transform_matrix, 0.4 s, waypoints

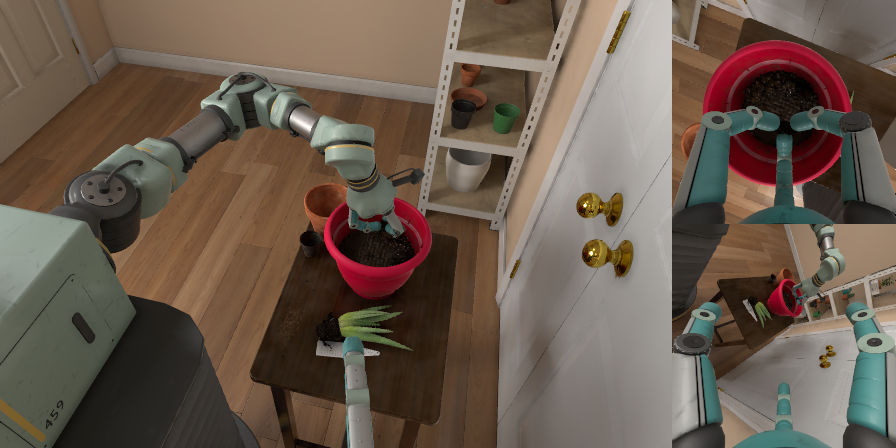R 477 -20 1113, -24 82 -52, 75 49 43, 142, tips 0 -82 147, 71 41 147, -71 41 147. L 433 480 852, 28 20 -94, 76 -64 9, 14, tips 0 17 132, 13 -7 133, -13 -7 132. Camera 503 -182 1564, -17 66 -73, 97 25 0
right matrix: -0.610 0.754 -0.244 0.477 0.284 0.495 0.821 -0.020 0.740 0.432 -0.516 1.113; gripper: 0.142; thumb: 0.000 -0.082 0.147; index: 0.071 0.041 0.147; middle: -0.071 0.041 0.147
left matrix: 0.584 0.761 0.282 0.433 0.740 -0.642 0.200 0.480 0.333 0.092 -0.938 0.852; gripper: 0.014; thumb: 0.000 0.017 0.132; index: 0.013 -0.007 0.133; middle: -0.013 -0.007 0.132

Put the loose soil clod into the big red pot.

right matrix: -0.610 0.754 -0.244 0.477 0.284 0.495 0.821 -0.021 0.740 0.432 -0.516 1.112
left matrix: 0.586 0.761 0.278 0.437 0.740 -0.643 0.200 0.486 0.331 0.088 -0.940 0.782; gripper: 0.000; thumb: 0.000 0.013 0.130; index: 0.007 -0.004 0.128; middle: -0.008 -0.004 0.129
